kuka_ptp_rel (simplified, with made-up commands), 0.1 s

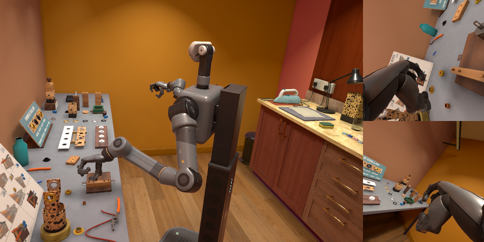R joints -18 55 13 136 15 -51 47, 529 -396 308, 57 -9 -82, 81 -14 57, 16, tips 17 24 108, 26 69 109, 6 44 75, -13 40 67. L joints -31 34 -2 132 -17 -63 28, 407 448 109, 10 50 -86, -96 -18 -21, 16, tips 17 -24 108, 26 -69 109, 6 -44 75, -13 -40 66. Torso joints 685. Base. Camera -357 1269 809, 35 -87 -34, -91 -40 9

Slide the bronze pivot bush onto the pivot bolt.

R: GRIP(15.9)
L: PTP_REL {A1 -1.04, A2 -0.76, A3 1.35, A4 -2.04, A5 -0.15, A6 2.42, A7 0.58}
